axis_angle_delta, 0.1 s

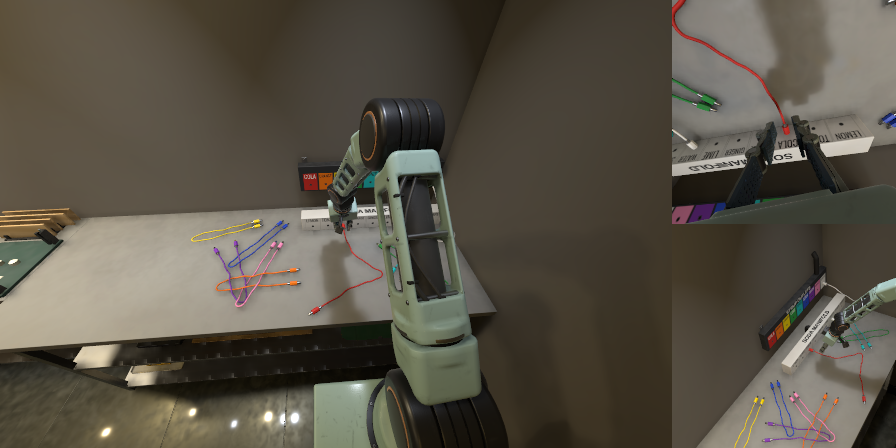R 643 57 117, 37 -6 -93, -4 100 -8, 30. Base. Head -4 44. Camera 2 129 756, 72 -5 -69, -7 -100 0

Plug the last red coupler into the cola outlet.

position: -1.6 0.6 0.4; rotation: -0.06 0.00 1.00 8.5
head: 0.2 0.1
